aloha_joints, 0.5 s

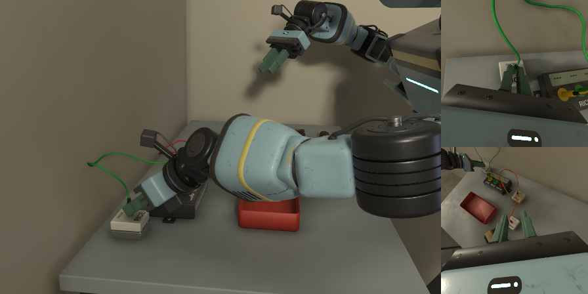R joints 153 82 -103 127 -77 59 8, 462 -283 266, 56 47 -68, 65 -76 0, 26. L joints 110 38 -96 85 -129 36 46, 717 172 56, 73 -30 -62, -38 -93 0, 10. Torso joints 420. Base. Camera 505 908 400, 7 -96 -29, -100 -7 1
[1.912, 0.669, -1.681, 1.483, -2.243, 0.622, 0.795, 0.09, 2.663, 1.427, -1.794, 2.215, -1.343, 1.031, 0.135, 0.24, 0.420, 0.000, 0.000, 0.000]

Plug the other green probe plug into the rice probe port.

[1.912, 0.668, -1.680, 1.484, -2.250, 0.626, 0.799, 0.24, 2.662, 1.427, -1.794, 2.215, -1.344, 1.030, 0.135, 0.24, 0.420, 0.000, 0.000, 0.000]
